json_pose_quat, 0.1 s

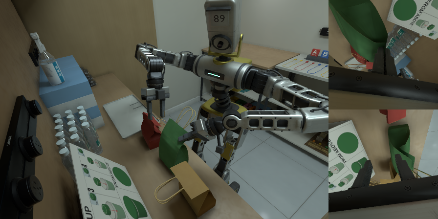R 491 -20 1142, 27 21 -94, -96 12 -25, 50. L 472 111 1075, 54 -66 -52, 63 -9 77, 2. Base. Camera 818 458 1574, -50 -65 -57, -74 66 -9
{"right": {"position": [0.491, -0.020, 1.142], "rotation": [0.175, -0.665, 0.726, -0.014], "gripper": 0.050}, "left": {"position": [0.472, 0.111, 1.075], "rotation": [0.485, 0.736, 0.469, 0.059], "gripper": 0.002}, "base": [0.000, 0.000, 0.000]}

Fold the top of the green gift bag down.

{"right": {"position": [0.502, -0.005, 1.141], "rotation": [0.114, -0.659, 0.743, 0.026]}, "left": {"position": [0.473, 0.111, 1.075], "rotation": [0.484, 0.736, 0.469, 0.059], "gripper": 0.000}}
